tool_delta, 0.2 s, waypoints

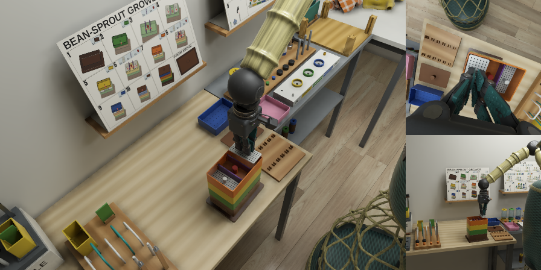R 60 743 561, 1 100 -1, -65 0 -76, 6. Base. Camera 1767, -6 77 63, 100 8 0

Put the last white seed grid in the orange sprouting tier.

R499500510500500500494 B500500500
